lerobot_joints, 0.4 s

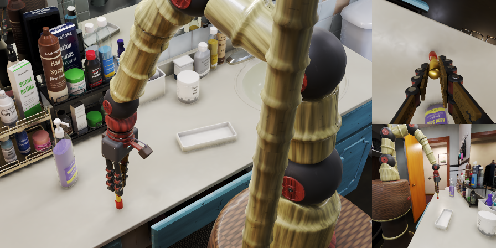R joints -14 9 52 94 13 22 -17, 493 141 96, 3 9 -100, -34 94 8, 18. Torso joints 267. Camera -318 584 1121, 57 -48 -67, -63 -78 1
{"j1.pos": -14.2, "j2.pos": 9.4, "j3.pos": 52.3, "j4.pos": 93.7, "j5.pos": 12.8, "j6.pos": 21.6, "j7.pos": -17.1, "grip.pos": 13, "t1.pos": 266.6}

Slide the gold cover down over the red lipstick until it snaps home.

{"j1.pos": -14.1, "j2.pos": 10.4, "j3.pos": 52.9, "j4.pos": 93.0, "j5.pos": 13.4, "j6.pos": 20.7, "j7.pos": -17.8, "grip.pos": 0, "t1.pos": 266.6}
